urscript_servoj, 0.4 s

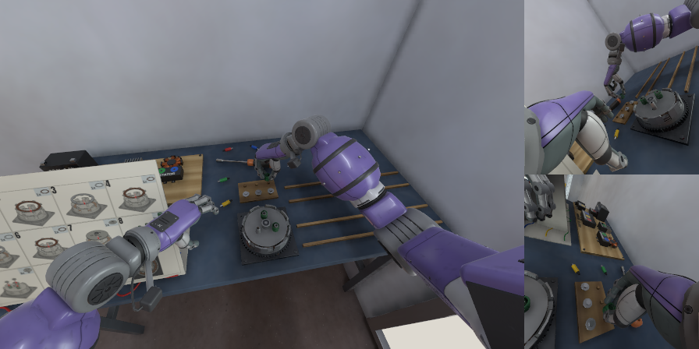R joints 49 28 -24 95 50 -77 -19, 531 -141 82, 0 0 -100, 71 70 0, 12, tips 15 34 124, 24 59 126, 6 62 125, -10 43 57. L joints 16 36 -23 136 33 -54 2, 383 59 113, 28 -26 -92, -67 63 -39, 70, tips 15 -4 125, 21 -89 125, 4 -89 125, -12 -90 122. Torso joints 488. Base. Camera 132 -20 539, 65 -17 -74, -25 -97 0
servoj([0.8597, 0.4813, -0.4162, 1.6562, 0.8693, -1.3420, -0.3238]) # right
rq_move(224) # right
set_thumb([0.015, 0.034, 0.124]) # right
set_index([0.024, 0.059, 0.126]) # right
set_middle([0.006, 0.062, 0.125]) # right
set_ring([-0.010, 0.043, 0.057]) # right
servoj([0.2863, 0.6329, -0.4045, 2.3726, 0.5835, -0.9350, 0.0342]) # left
rq_move(69) # left
set_thumb([0.015, -0.004, 0.125]) # left
set_index([0.021, -0.089, 0.125]) # left
set_middle([0.004, -0.089, 0.125]) # left
set_ring([-0.012, -0.090, 0.122]) # left
set_torso([0.488])
set_base([0.000, 0.000, 0.0000])

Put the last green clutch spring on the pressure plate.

servoj([0.7473, 0.5195, -0.4184, 1.9697, 0.8188, -1.4435, -0.1294]) # right
rq_move(255) # right
set_thumb([0.015, 0.042, 0.122]) # right
set_index([0.023, 0.056, 0.125]) # right
set_middle([0.006, 0.058, 0.124]) # right
set_ring([-0.010, 0.043, 0.056]) # right
servoj([0.2862, 0.6329, -0.4045, 2.3732, 0.5826, -0.9356, 0.0345]) # left
set_thumb([0.015, -0.005, 0.125]) # left
set_index([0.021, -0.090, 0.125]) # left
set_middle([0.004, -0.090, 0.125]) # left
